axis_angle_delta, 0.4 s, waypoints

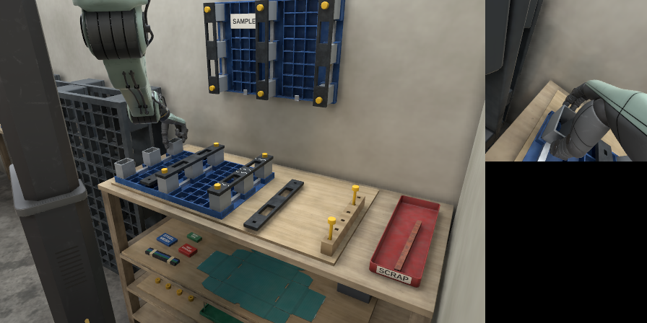R 453 675 888, 0 2 -100, 93 37 1, 76, tips 20 7 149, 31 103 150, 8 103 150, -13 49 74. Base. Camera -136 -790 1447, 51 76 -40, 83 -56 -3

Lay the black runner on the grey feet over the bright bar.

position: -0.5 -1.3 4.9; rotation: -1.00 -0.03 0.01 1.0; gripper: 7.5; thumb: 0.0 0.1 0.0; index: 0.0 0.1 0.0; middle: 0.0 0.1 0.0; ring: 0.0 0.0 0.5
base: 0.0 0.0 0.0
